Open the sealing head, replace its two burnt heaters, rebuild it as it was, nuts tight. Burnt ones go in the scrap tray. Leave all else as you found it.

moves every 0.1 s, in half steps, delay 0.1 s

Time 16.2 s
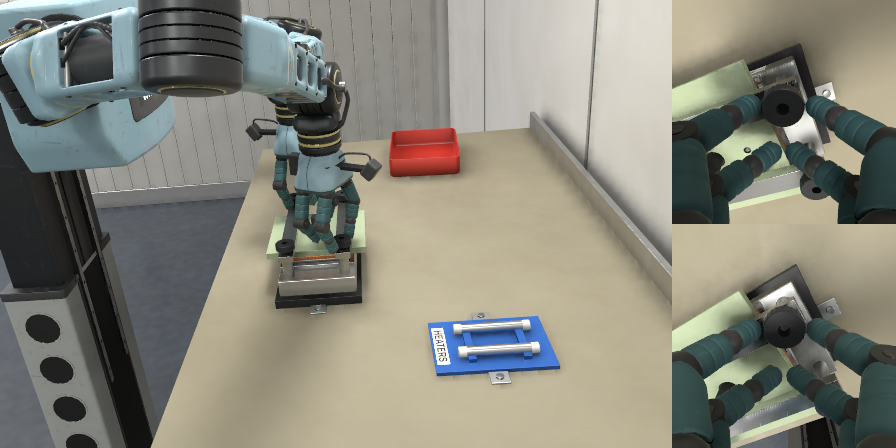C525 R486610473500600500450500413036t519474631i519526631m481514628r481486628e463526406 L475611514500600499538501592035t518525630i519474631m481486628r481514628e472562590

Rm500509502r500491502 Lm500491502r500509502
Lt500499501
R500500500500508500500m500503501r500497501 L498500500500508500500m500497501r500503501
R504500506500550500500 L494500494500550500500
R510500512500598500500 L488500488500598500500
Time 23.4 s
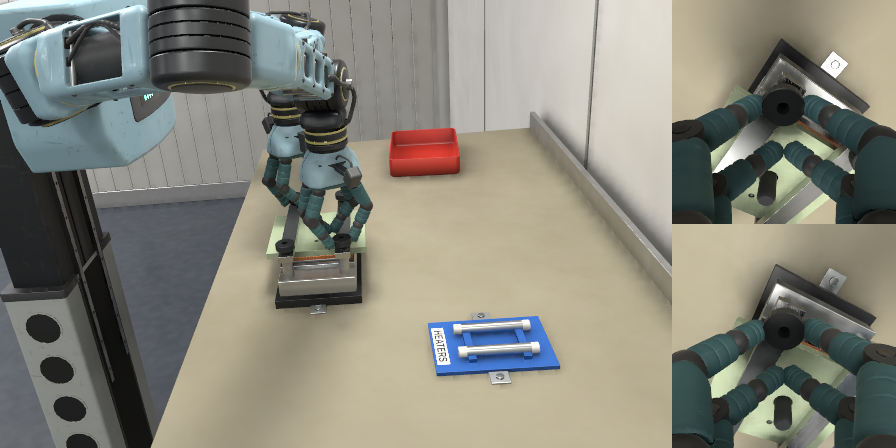C525 R487610474500600500421500439022t518481631i519519631m481506627r481494627e463526407 L474610512500600499570501572022t519518631i519480631m481493627r481507627e474559588

R486498490500412500500t500499500i500499500m500500499r500500499 L506498510500414500500t500501500i500499500m500496501r500504501
Rt500498500i500502500m500502500r500498500 Lt500503500i500497500m500494501r500506501
Rt500496500i500504500m500504500r500496500 Lt500504500i500495500m500493501r500507501
Rt500493500i500508500m500513502r500487502 Lt500507500i500492500m500487502r500512502
Rt500492500m500515503r500485503 Lt500507499i500495499m500487502r500513502
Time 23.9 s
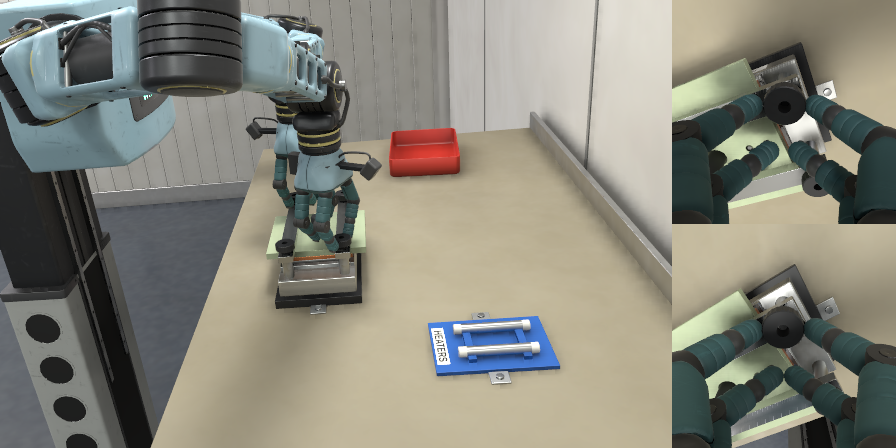C525 R486610473500600500450500413031t518476631i519523631m481510628r481489627e462526406 L475610513500600499539501592032t518523632i519475631m481486628r481514628e473561590

Rt500497500i500504500m500514503r500486503 Lt500504499i500498499m500489502r500511502
Ri500501500m500510502r500491502 Lt500501500m500493502r500508502
R502498504500528498500r500494501 L494500498500526498500t500499500i500501500m500496501
R508498510500574498500m500504501 L490500492500574498500m500497501r500503501
R514498512500618500500r500498501e510500512 L484500488500618500500
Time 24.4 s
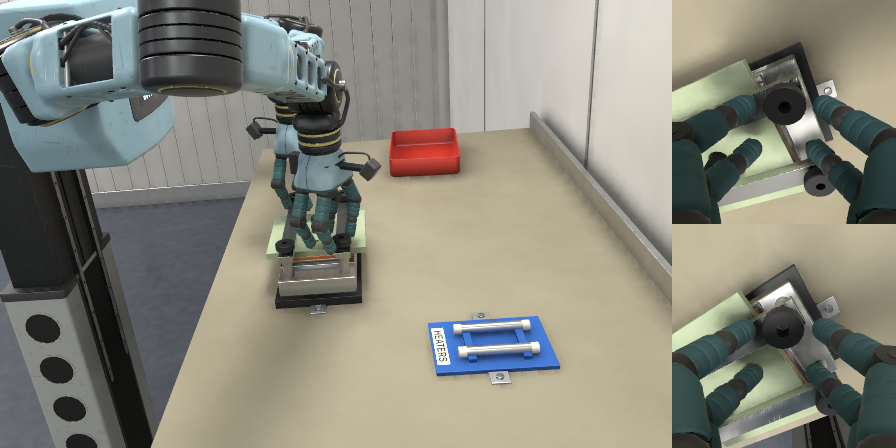C525 R486610473500600500439500421038t518473631i519527631m481525631r481475630e463526406 L475610513500600499550501587037t518527631i519473631m481475631r481525631e473560589

R518500513500644500500e512496516 L480498485500644500500
R520500511500656500500e512498516 L478498487500654500500
R522500507500660500500e510498514 L474498491500658500500
R522498501500660500500e506500508 L474498497500658500500
R522498495500660500500e502502502 L472500503500660500500
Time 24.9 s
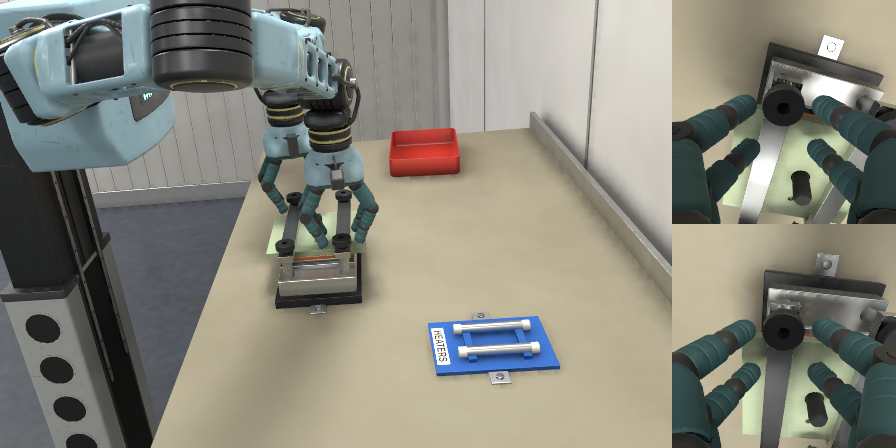C525 R491610475500600500401500513038t518473631i519527631m481526631r481474631e465526409 L471610510500600500600500501037t518527631i519474631m481474631r481526631e475556587

R520498489500660500500e500496502 L474500509500660500500
R516498484500660500500 L478500513500660500500
R513498480500660500500 L481498517500658500500
R509500478500660500500e492498490 L483498522500658500500
R503500476500660500500e490496488 L489498524500660500500
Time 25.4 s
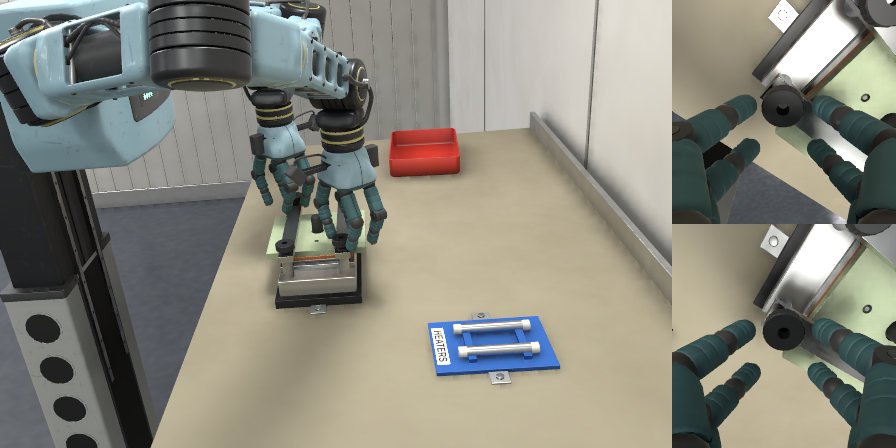C525 R494610472500600500467500595038t518473631i519527631m481526631r481474631e464526408 L466610513500600500546500411037t518527631i519474631m481474631r481526631e476551588

R499500476500660500500e488494486 L493500526500660500500
R493498478500660500500e488496486 L499500526500660500500
R487498478500662500500e486492486 L505500524500660500500
R483498481500662500500 L511498522500660500500
R478498485500660500500 L515498518500660500500
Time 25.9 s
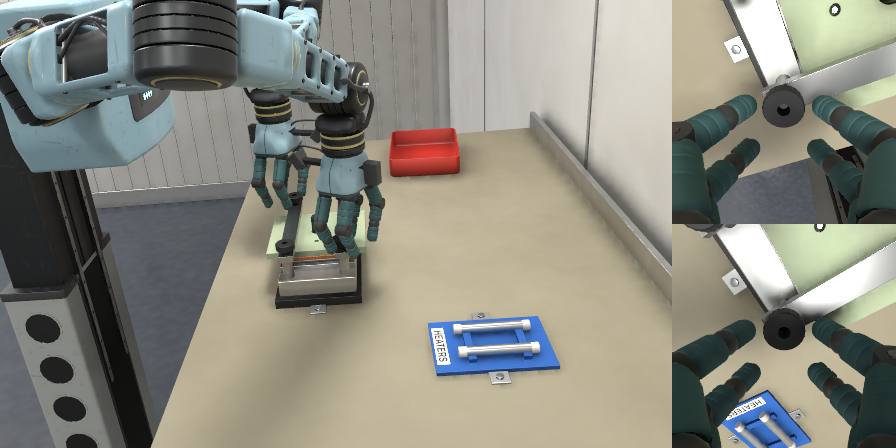C525 R493610467500600500570500571038t518473631i519527631m481526631r481474631e461524405 L467610518500600500441500419037t518527631i519474631m481474631r481526631e475546593

R476500489500660500500 L518498515500658500500
R472500493500660500500e492494494 L522500511500658500500
R472500499500660500500e494492496 L524500505500660500500
R474498505500660500500e498492500 L524498501500660500500
R476498511500660500500e502494504 L522498495500660500500
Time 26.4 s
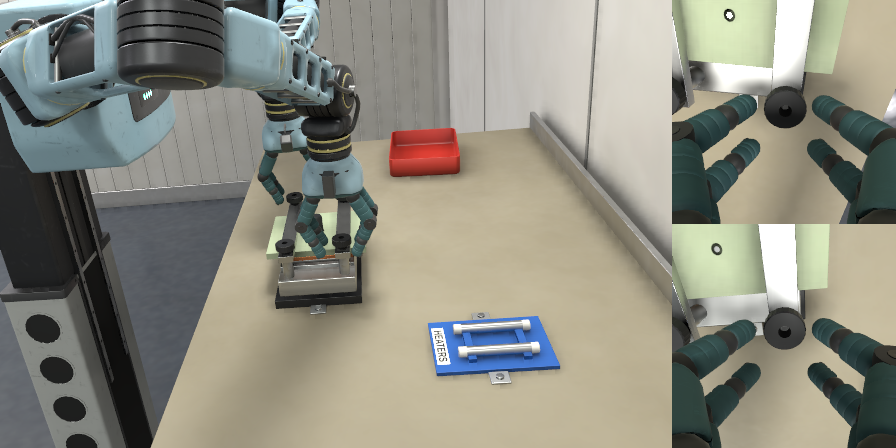C525 R489610466500600500595500469038t518473631i519527631m481526631r481474631e459523403 L471610519500600500401500516037t518527631i519474631m481474631r481526631e474543595

R478498515500660500500e506494508 L520500489500660500500
R481500519500662500500t500510500i500494500m500495500r500505500e510496512 L516500484500660500500t500495500i500509500m500505500r500495500
R485500524502662500500e512494516 L513500480500660500500
R491500518502608500500t500505500i500494500m500495500r500505500 L504498486500608500500t500495500i500504500m500505500r500495500
R498498502500514500500t500499500i500494500m500495500r500505500 L500498500500514498500t500495500i500504500m500505500r500495500
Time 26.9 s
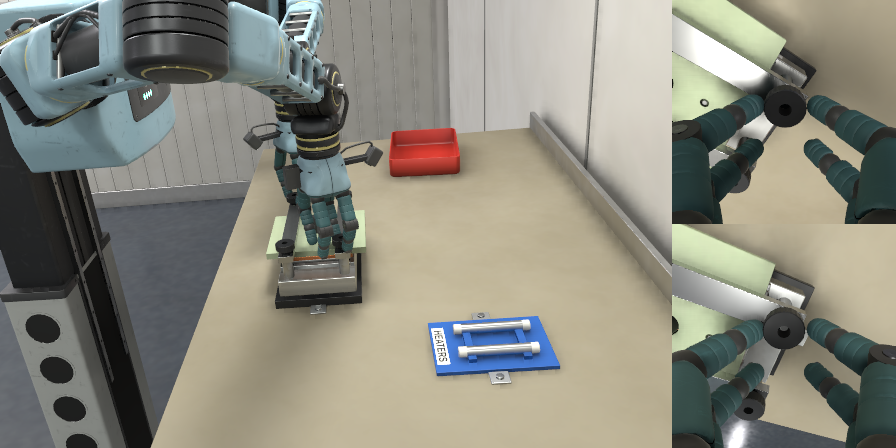C525 R485610470500600500519500402026t518480631i519522631m481522631r481478631e461522405 L475610517500600500465500594027t518522631i519480631m481478631r481522631e476540591

R504498488500424500500t500501500i500498500m500499500r500501500 L492498512500424498500t501500500i500499500m500505500r500495500
R507498480500370500500t500508498i500490497m500491497r500509497e490502488 L485500518500370500500t500495499i500509498m500508498r500492498
R511498480500348500500t500515495i500482493m500483493r500517493 L481500517500348500500t500490496i500519493m500516494r500485494
R517498482500342500500t500518493i500476489m500478490r500523490 L478500513500342500500t500484494i500525489m500521490r500479490e494510516
R520498489500340500500m500483492r500517492 L474498509500342500500r500483492e496508506
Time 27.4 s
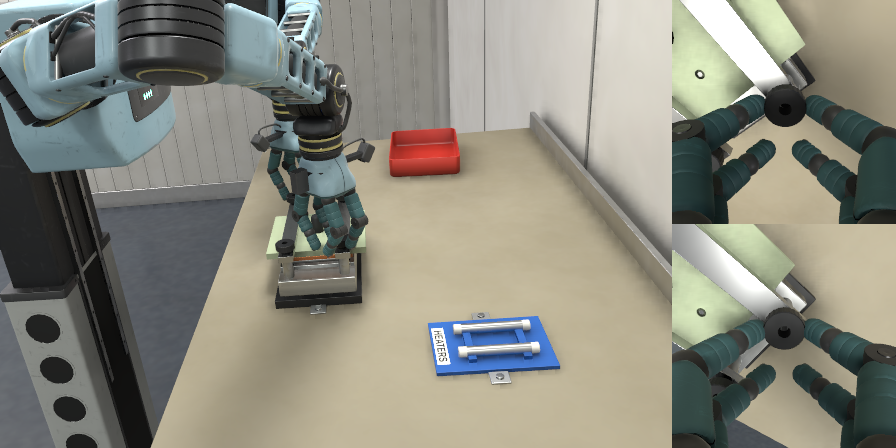C525 R487610467500600500580500441022t518481631i519520631m481507626r481493626e459523403 L473610519500600500411500546022t519520630i519481631m481493627r481508627e475542594

R522498493500340500500t500517493i500475489 L472498503500340500500t500484494i500526489m500512494r500488495
R522498499500340498500m500491496r500509496e508506508 L472498497500340500500m500510496r500490496
R522498503500340498500e510506510 L474498493500340500500
R522498509500340498500e514504516 L476498487500340500500
R520498515500338500500e516508516 L478498483500340500500
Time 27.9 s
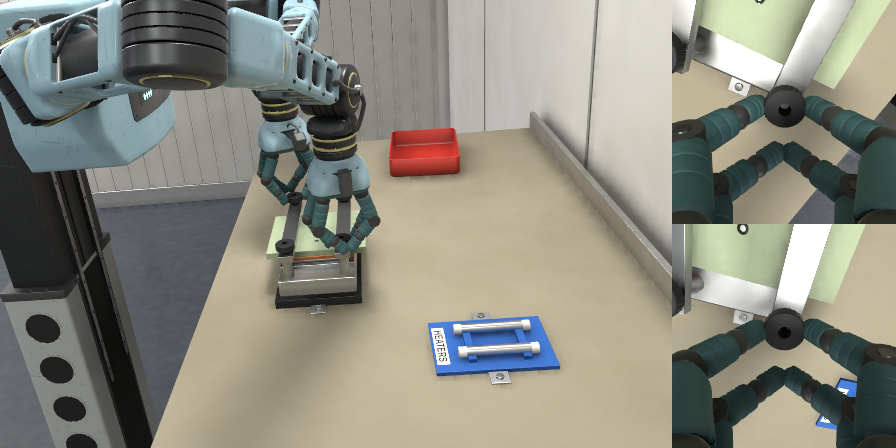C525 R492610466500600500589500545022t518482630i519519631m481506626r481494626e460524404 L468610519500600501419500441022t518520630i519482631m481494627r481506627e474545594

R515498518500338500500e516508516 L483498479500340500500
R511498522500338500500e516510516 L489498476500340500500
R505498524500340500500e515506518 L495498474500340500500
R499498526500340500500e515504520 L499498474500340500500
R493498526500340500500e513504518 L505498476500340498500
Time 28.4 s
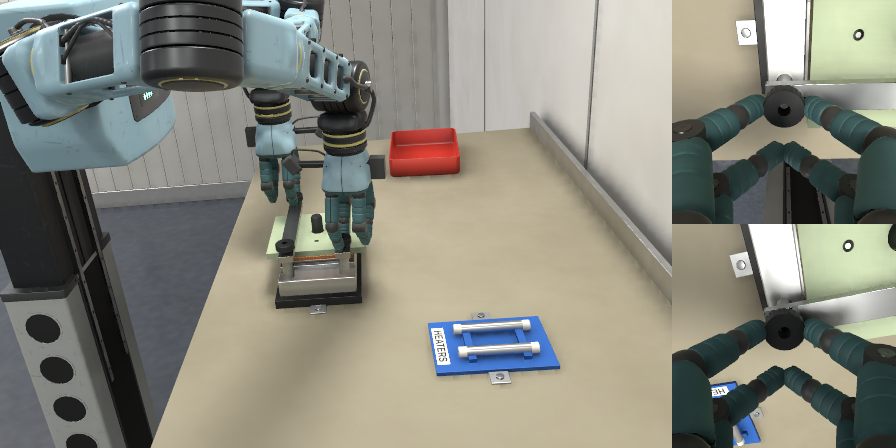C525 R495610471500600500499500600022t518482630i519519631m481506626r481494626e463525408 L466610514499600501516501401022t518519630i519481631m481494627r481506627e476549589

R489498526500340500500e512508514 L511498478500340498500
R483498522500338500500e508508508 L515498480500340498500
R477498519500340500500e506504506 L518498485500340498500
R476498515500340500500e502500502 L520498491500342500500
R472498509500340500500e498500496 L522498495500342500500
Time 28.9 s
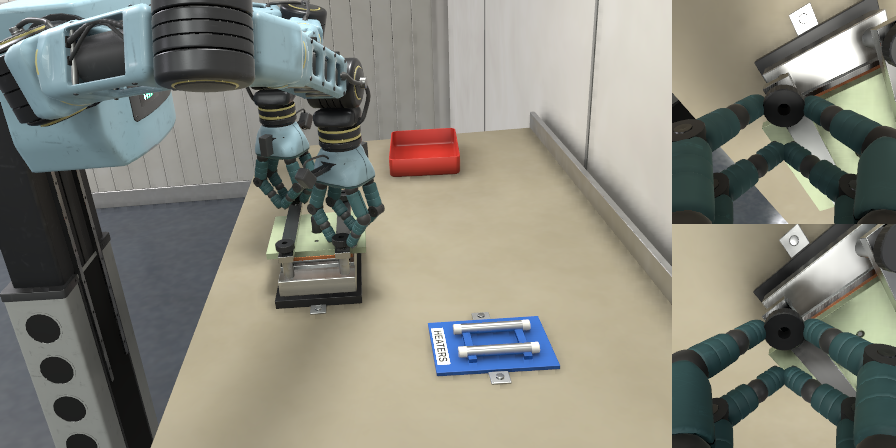C525 R492610475500600500410500544022t518482631i519519631m481506626r481494626e465526409 L469610511499600500595501470022t518519630i519481631m481494627r481506627e476554587

R470498503500338500500e496502494 L524498501500340498500
R470498497500340500500e492500488 L524498507500340498500
R472498491500340500500t500509497i500487496m500495498r500504498e490502486 L520498513500340498500t500492498i500514496m500505498r500495498
R474498485500340500500t500501500i500501500m500499500r500499500e488500486 L518498517500340498500t500501500i500501500m500499500r500499500
R480498485500366500500t500498500i500502500m500502500r500498500 L514498516500368500500t500502500i500498500m500498500r500502500
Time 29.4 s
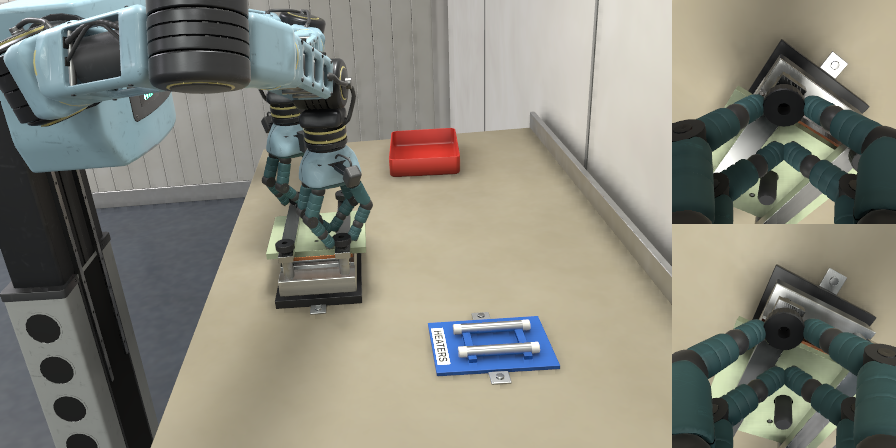C525 R488610475500600500415500448023t518481631i519520631m481506626r481494626e464526408 L473610512500600499577501563023t518520630i519480631m481494627r481506627e474557588

R486498490500414500500t500496500i500504500m500504500r500496500 L508500510500414500500t500504500i500496500m500496500r500504500
R492498494500458500500t500493500i500507500m500512502r500489502 Lt500507500i500493499m500487501r500513501
R496500498t500493500i500506500m500514503r500486503 Lt500508500m500485503r500515503
Rt500496500i500503500m500514504r500486504 Lt500503500i500496499m500486503r500514503
Rt500499500m500510503r500490503 Li500499500m500491503r500510503
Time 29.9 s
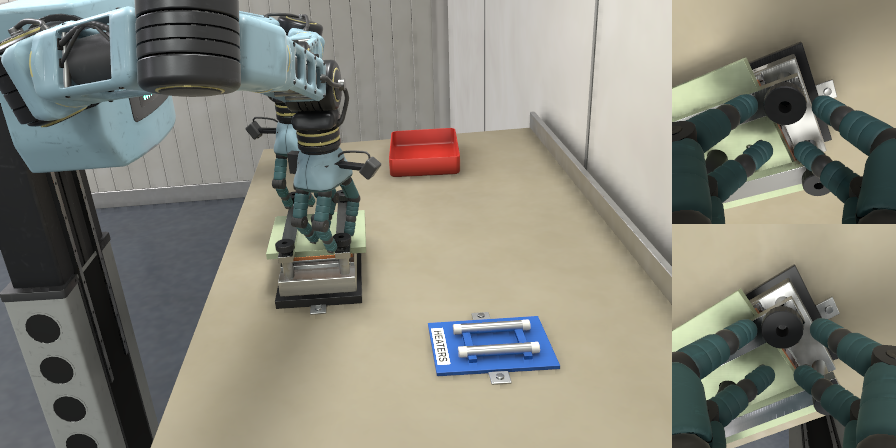C525 R486610473500600500450500414038t518472631i519527631m481519629r481481629e462526406 L475610513500600499539501592039t518528631i519473631m481480630r481520629e473560590

R500498502500508500500t500501500m500507502r500493502 L496498500500508500500m500494501
R504498508500550500500 L492498494500548500500r500504501
R510498512500596500500 L488498488500596500500
R516500514500634500500e513500518 L482500485500634500500m500499500
R520500513500652500500r500499500e513496520 L478500485500652500500
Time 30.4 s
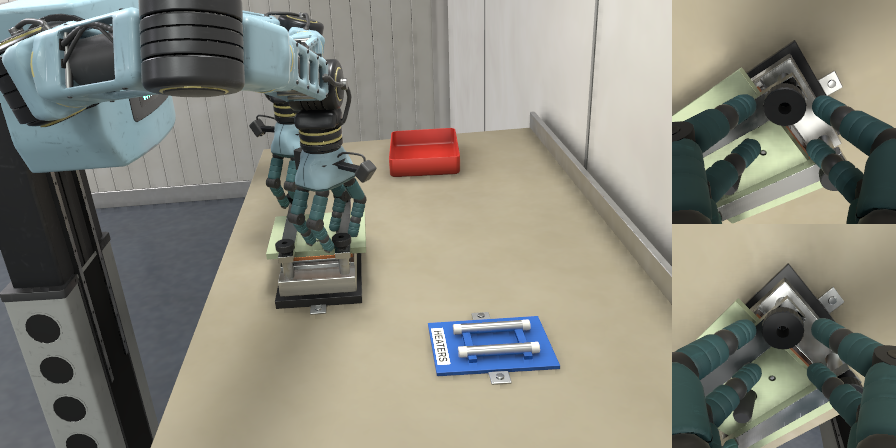C525 R487610474500600500420500440037t518473631i519527631m481526631r481474631e463527407 L474610512500600499572501570038t518527631i519473631m481474631r481526631e474558588

R522500509500658500500m500501500e511494518 L476500491500658498500
R522498503500660500500 L474498495500658500500
R522498497500660500500 L472498501500658500500
R520498493500660500500e502502502 L474498505500660500500
R518498487500660500500e498496498 L476500511500660500500
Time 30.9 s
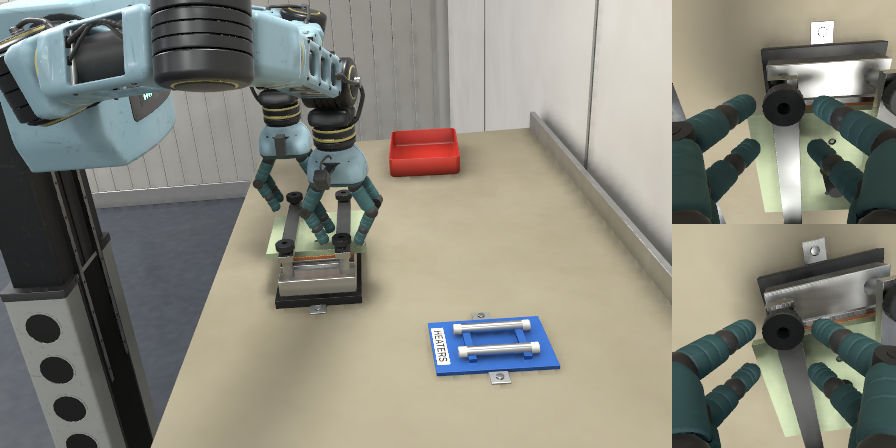C525 R492610475500600500410500545037t518473631i519527631m481526631r481474631e465526409 L469610511500600500595500468038t518527631i519473631m481474631r481526631e476554587

R515498482500660500500e496494496 L478500515500660500500
R511498478500660500500e494496494 L481500521500658500500
R507500476500660500500e490496488 L485498524500660500500
R501500476500662500500e488496486 L493498526500660500500
R495500476500662500500e488496486 L497498526500660500500
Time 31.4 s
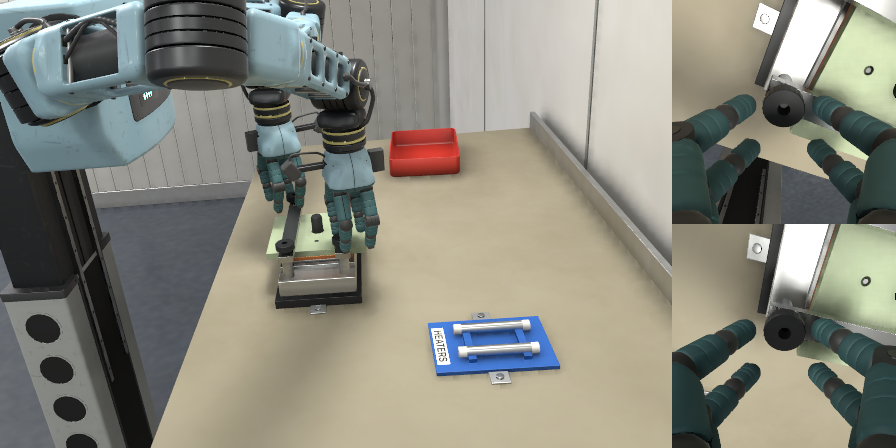C525 R495610470500600500500500600037t518473631i519527631m481526631r481474631e463525407 L466610514500600500514500401038t518527631i519473631m481474631r481526631e476549590

R491498478500660500500e486496484 L503498524500660500500
R485498480500660500500e486494484 L507500522500660500500
R480498483500660500500e486492486 L513500520500660500500
R476500487500660500500 L518500517500658500500
R474500491500660500500 L520500513500658500500
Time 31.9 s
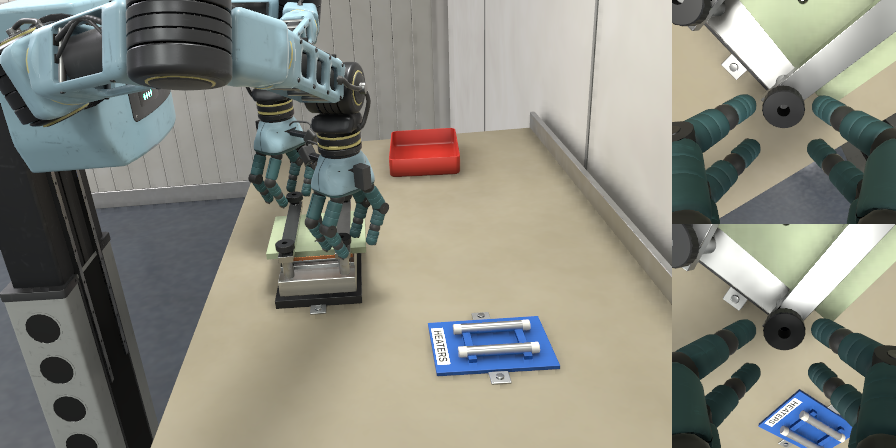C525 R493610467500600500584500554037t518473631i519527631m481526631r481474631e461524405 L468610518500600500425500434037t518527631i519473631m481474631r481526631e475545593

R472500497500660500500e492496492 L522498509500660500500
R474498503500660500500e496496496 L522498503500660500500
R474498509500660500500e500490502 L522498497500660500500
R478498513500662500500e504494506 L520500491500660500500
R479500517500662500500t500505500i500495500m500495500r500505500e508492512 L520500487500660498500t500495500i500505500m500504500r500495500
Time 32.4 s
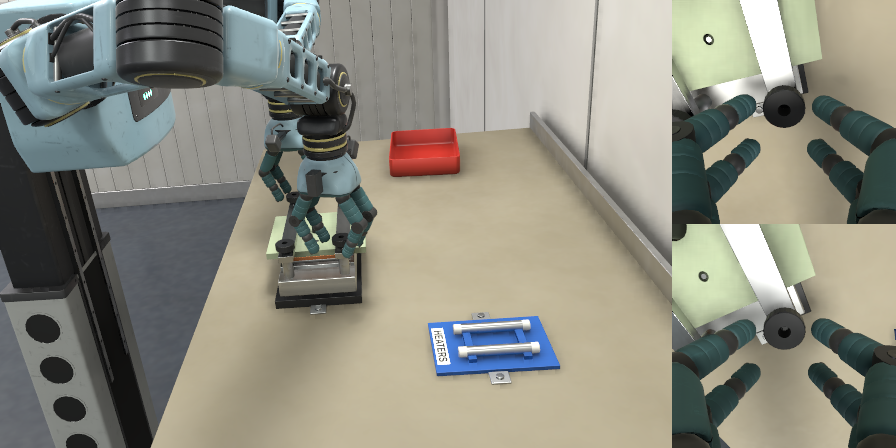C525 R487610467500600500580500440037t518473631i519527631m481526631r481474631e459523403 L473610519500600500412500547037t518527631i519473631m481474631r481526631e475541594

R485500522500662500500e512494516 L515500482500660500500t500490500
R487500522500644500500t500505500i500495500e512496514 L511498482500644500500t500494500i500505500m500504500r500495500
R494498510500562500500t500505500i500495500m500496500r500505500e506498506 L502498492500562500500t500499500i500505500m500504500r500495500
R498498494500466500500t500505500i500495500m500496500r500505500e496500494 L498498506500466498500t500503500i500505500m500504500r500495500
R504498484500392500500t501500500i500499500m500496500 L490500514500392498500i500505500m500504500
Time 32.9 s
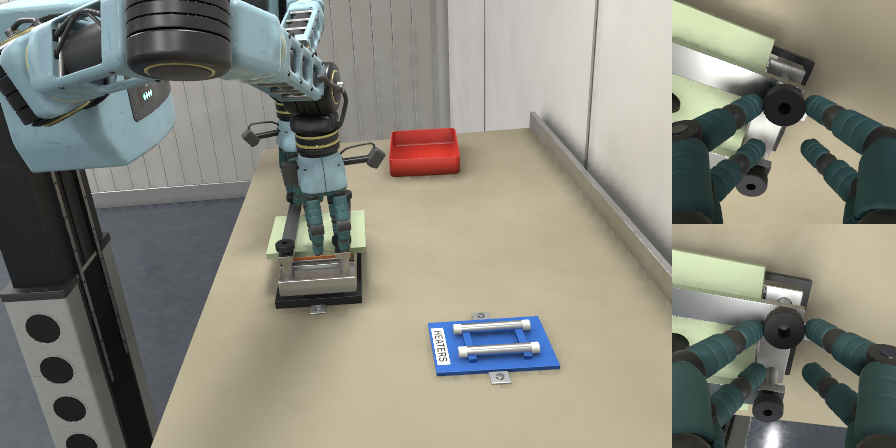C525 R486610470500600500523500403025t518480631i519521631m481520631r481480631e461522405 L475610517500600500462500592027t518522631i519479631m481479631r481519631e476539592

R509500480500356500500t500505498i500491497m500493498r500507498 L483500518500356500500t500499500i500502500m500501500r500499500
R515500482500344500500t500511496i500482493m500485494r500515494e494510490 L477500517500346500500t500492498i500510496m500508497r500491497
R518498487500340500500t500517493i500475489m500479490r500521490e496504494 L474498513500342500500t500486496i500519492m500516494r500483493
R520498491500340500500m500483492r500517492e500506498 L474498507500340500500t500484494i500524489m500521491r500478490
R522498495500340500500t500517494i500475489m500489495r500511495e504502504 L472498503500340500500r500484492
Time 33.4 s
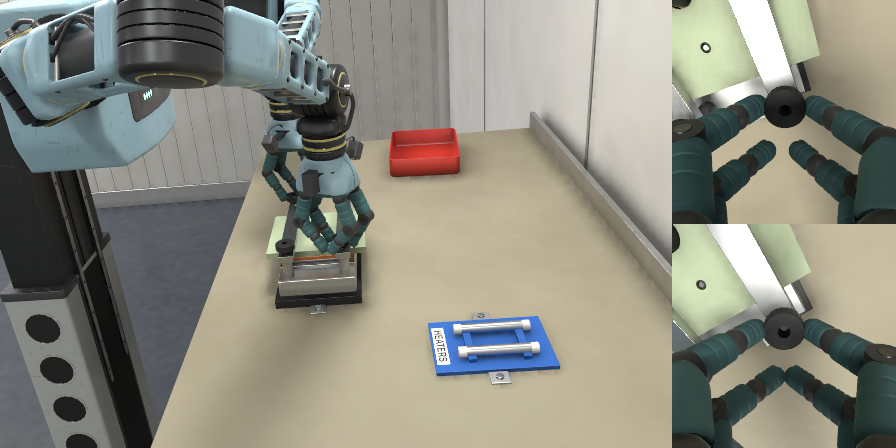C525 R488610466500600500592500460022t519481630i519520631m481506626r481494626e459523403 L472610519500600500403500526023t518520630i519481631m481490628r481508628e474542594

R524498501500340500500 L474498497500340500500t500484495i500526489m500511495r500490495
R522498507500338500500 L474498491500340500500
R520498513500338500500e514510512 L478498485500340500500
R518498517500338500500e516506516 L481498481500340500500
R513498522500340500500e517504521 L485498480500340500500
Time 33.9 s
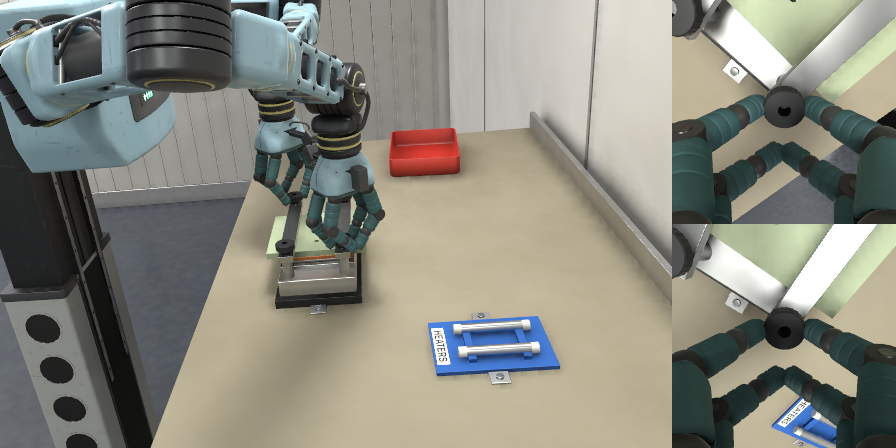C525 R493610467499600500577501564022t519482630i519520631m481506626r481495626e461524404 L467610518500600501434500425022t518519631i519481631m481493626r481505626e475546593

R507498524500340500500e515504518 L491498476500340500500
R501498526500340498500e515504520 L497498476500340500500
R497498526500340498500e514508516 L501498474500340498500
R491498526500338500500e512506514 L507498476500340498500
R485498524500338500500e510506512 L511498478500340498500
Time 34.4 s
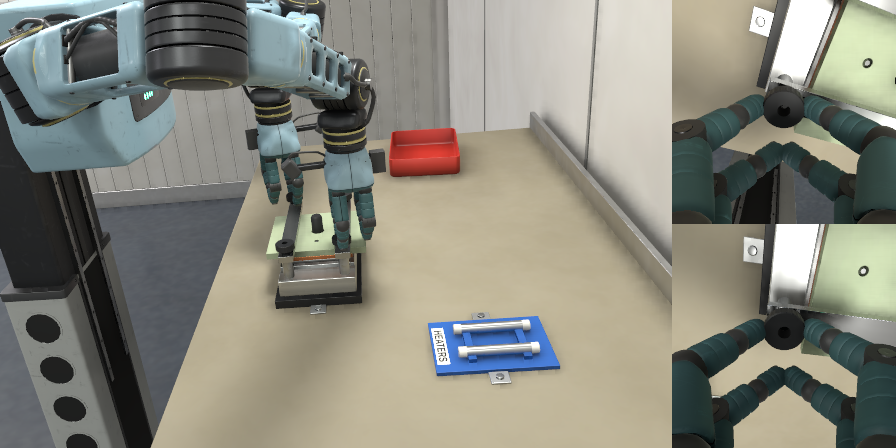C525 R495610472500600500466501594022t519481630i519519631m481506626r481495626e464525408 L467610513499600501547501412022t518519631i519481631m481493626r481505626e476551588

R479498519500340500500e506502508 L517498482500340500500
R477498517500340500500e504504504 L518498487500340500500
R474498511500340500500e502504502 L520498493500340498500
R472498505500340500500e498504496 L522498497500340498500t500486495i500525489m500509496
R472498499500340500500e494502490 L522498503500340498500
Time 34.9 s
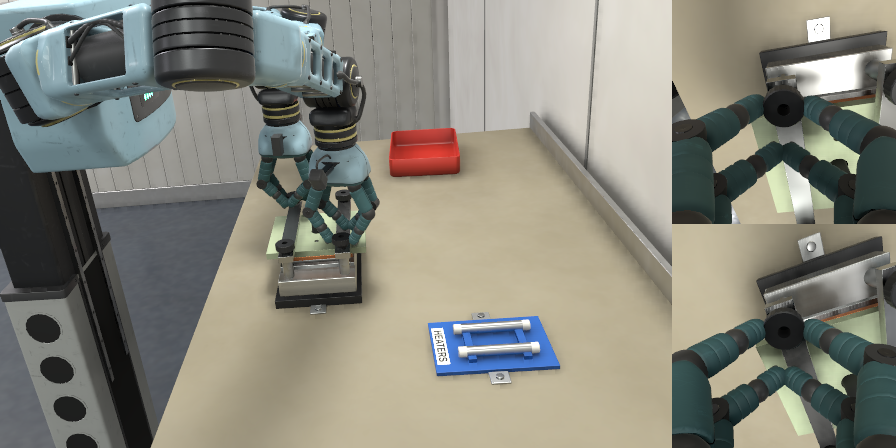C525 R491610475500600500401500512022t519481631i519519631m481506626r481495626e465526409 L471610511499600500600501503022t518519631i519481631m481493626r481505626e475556587

R472498493500340500500e492504488 L522498509500340498500
R474498489500340500500e490502486 L520498513500340500500
R476498485500348500500t500512496i501481493m500493497r500507497e488500484 L516498516500350500500t500490497i500519493m500507497r500493497
R484498488500388500500t500504499i500493498m500498499r500502499 L510500512500390500500t500496499i500507498m500502499r500498499
R490498492500436500500t500499500i500501500m500501500r500499500 Lt500501500i500499500m500499500r500501500
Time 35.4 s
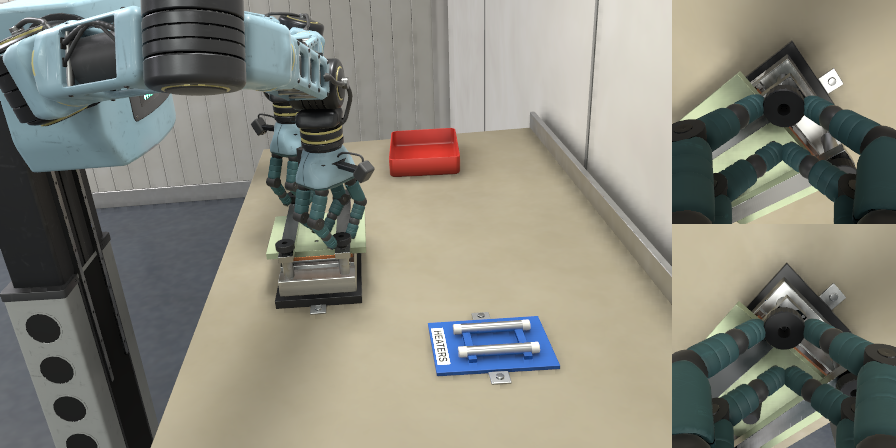C525 R486609473500600500440500420023t519481631i519520631m481506626r481494627e463526406 L474610513500600499549501587023t518519631i519480632m481493627r481505627e473560589

Rt500497500i500503500m500503500r500497500 L502500502500474498500t500503500i500497500m500497500r500503500
Rt500496500i500505500m500505500r500495500 Lt500505500i500495500m500495500r500505500
Rt500493500i500508500m500513503r500486503 Lt500508500i500492500m500487503r500514503
Rt500493500i500505500m500515504r500485504 Lt500506500i500495499m500486503r500516503
Rt500497500i500502500m500513504r500486504 L496498502t500502500m500487503r500514503
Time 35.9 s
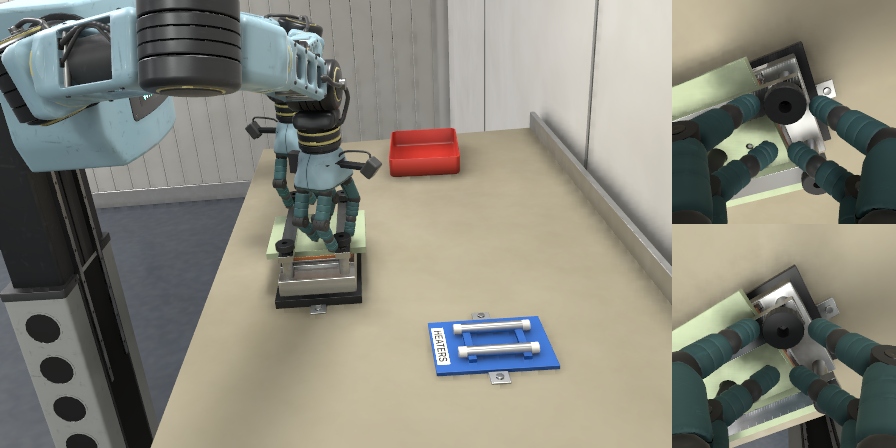C525 R486609473500600500450500414038t519473631i519527631m481517629r481483629e462526406 L475610513500600499538501592038t518527631i519473632m481483629r481516629e473560590

Rm500509502r500491502 Lm500491502r500510502
Rt500502500m500505501
R498498502500508500500r500497500 L498500500500508500500
R504498506500548500500 L494500494500548500500
R510500512500596500500m500501500 L488500488500596500500
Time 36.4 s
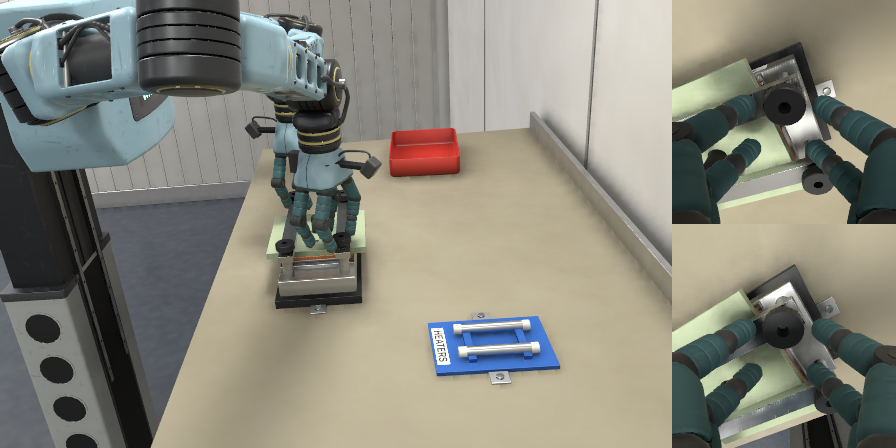C525 R486609473500600500444500417037t519474631i519527631m481525631r481474631e462526406 L475610513500600499544501590038t518527631i519473631m481474631r481526631e473560589

R516500514500634500500r500499500e513498520 L482498485500634500500
R518500513500652500500 L478498485500652500500e514472484
R522500507500658500500 L476498489500658500500
R522498503500660500500 L474498495500658500500
R522498497500660500500e504500506 L472500501500658500500
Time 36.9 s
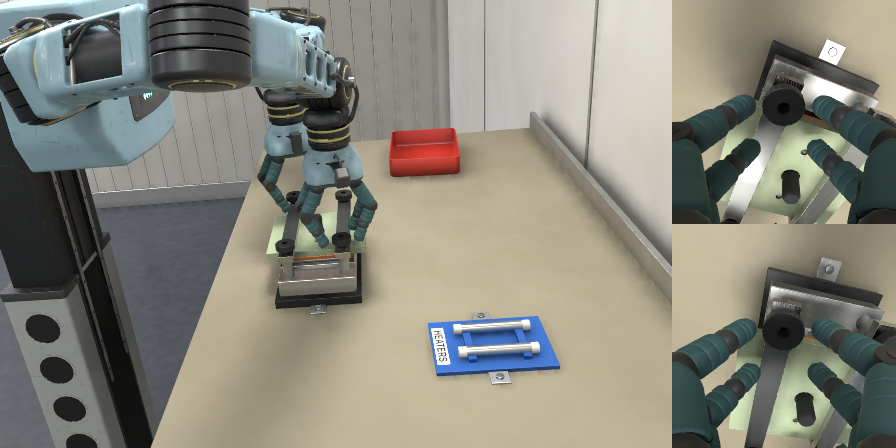C525 R490609475500600500400500502037t519474631i519527631m481526631r481474631e464526409 L471610510500600499599500512038t518527631i519473631m481474631r481526631e475555587

R520498493500660500500e502498504 L474500505500660500500
R518500487500660500500e500498502 L476500511500660500500
R517498482500660500500e496496496 L478498515500660500500
R511498478500660500500e494496494 L481498521500658500500
R507498476500660500500e492494492 L485498524500660500500
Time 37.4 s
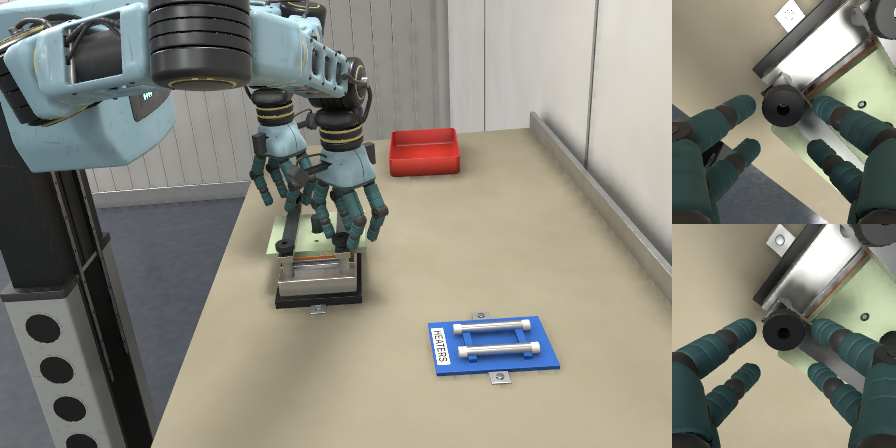C525 R494609472500600500457500590037t519474631i519527631m481526631r481474631e464525408 L467610512499600500555500417038t518527631i519473631m481474631r481526631e476551588

R501500476500662500500 L493500526500660500500
R495500476500662500500 L497500526500660500500
R489500478500660500500e486496484 L503500524500660500500
R485498480500660500500e486492486 L507498522500660500500
R480498483500660500500e486492486 L513498520500660500500
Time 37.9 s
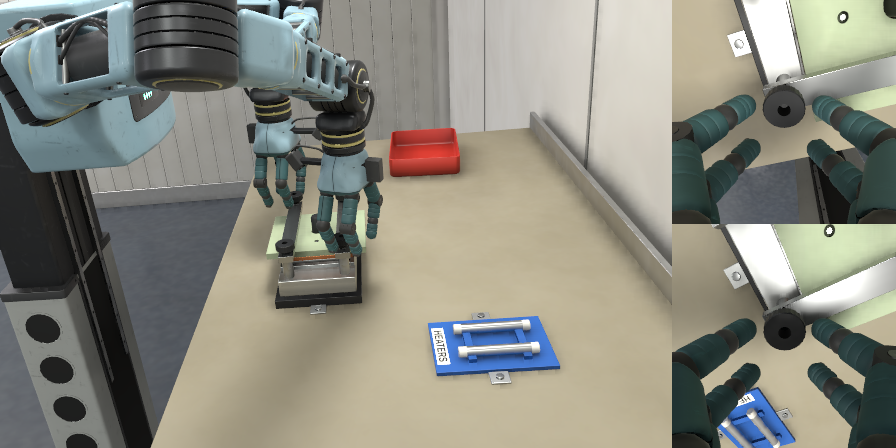C525 R494610468500600500562500579037t519474631i519527631m481526631r481474631e461524405 L466610517500600501450500413038t518527631i519473631m481474631r481526631e475546592

R476498487500660500500e488494488 L518498517500658500500
R474500491500660500500e490496490 L520500513500658500500
R472500497500660500500e492494492 L522500509500660500500
R472500503500660500500e496494498 L522500503500660500500
R474498509500662500500e500494502 L522498497500660500500
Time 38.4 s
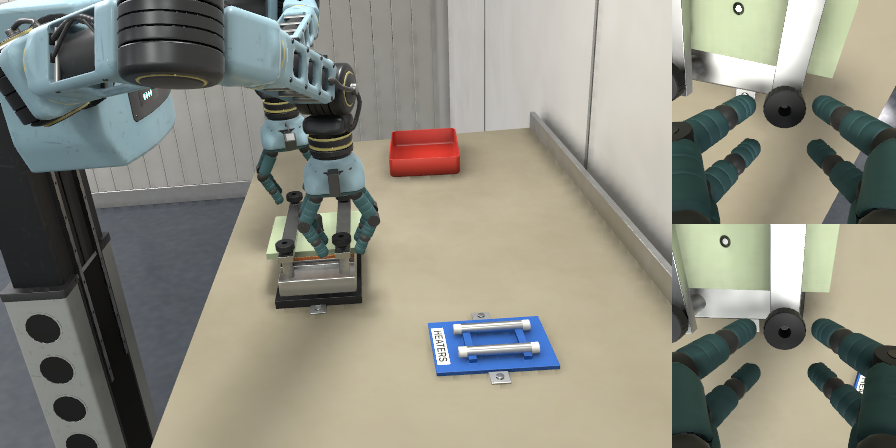C525 R489610466500600500598500480037t519474631i519527631m481526631r481474631e459523403 L471610520500600500400500505038t518527631i519473631m481474631r481526631e474542595

R478498513500662500500e504494506 L520498491500660500500
R481498517502662500500t500505500i500495500m500496500r500504500e508496512 L520498487500660500500t500494500i500505500m500505500r500496500
R485500522502660500500e510496512 L515500482500660500500t500490500i500510500
R487500524500652500500t500505500i500495500m500496500r500504500e513494518 L511500480500652500500t500495500
R491500518500610500500t500505500i500495500m500496500r500504500e512496516 L506500484500610500500t500495500i500504500m500505500r500496500
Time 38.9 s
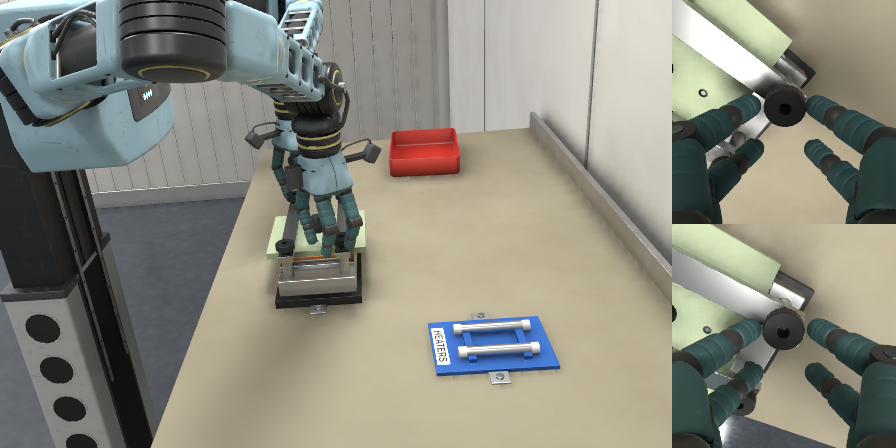C525 R486609469500600500526500403028t519478631i519522631m481523631r481477631e460522405 L475610517500600500459500591025t518521631i519479631m481478631r481523631e476540592

R496498510500564500500t500505500i500495500m500496500r500504500 L502498492500562500500t500501499i500499500m500505500r500496500
Rt499500500i500500499m500496500r500504500
Rt500501499i500498499m500500501r500500501 Lt500498500i500501500m500501500r500500501
R498500500t500507498i500489497m500492498r500508498 Lt500492498i500511497m500508497r500492498
Rt500514495i500480493m500484493r500517493 L498500500t500486496i500520493m500516493r500484494
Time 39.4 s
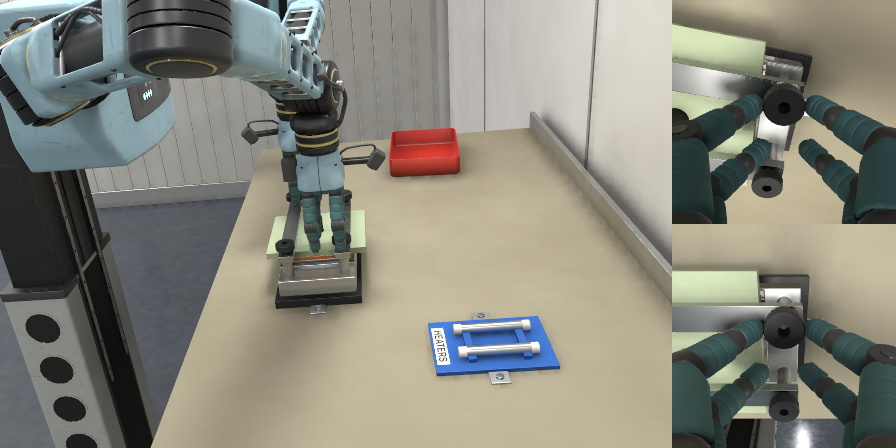C525 R485609471500600500498500400025t519479631i519521631m481519631r481481631e461521406 L475610516500600500485500599025t518521631i519479631m481483631r481519631e476539590

Rt500518493i500475490m500478490r500522490 Lt500483493i500525489m500522490r500478490
Lm500516492
Rt500518494i500475490m500490496r500510496 Lt500483494i500525489m500510495r500490495
Rt500517494 L498500500m500509496
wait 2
R498500492500450500500 L496500508500452500500
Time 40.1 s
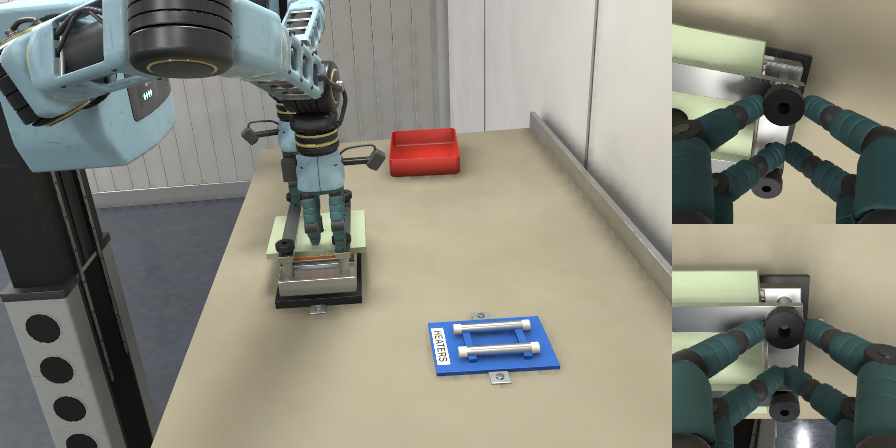C525 R485609471500600500498500400022t519481631i519520631m481506626r481494627e461521406 L475610516500600500485500599022t519519630i519481631m481495626r481507626e476539590

R500500484500402500500 L492500514500402498500
R505500478500362500500e488504484 L487500518500364498500
R511498478500346500500e490504488 L483500518500348500500
R515498480500342500500e494504492 L480500515500342500500
R518498485500340500500e498508496 L476498511500340500500
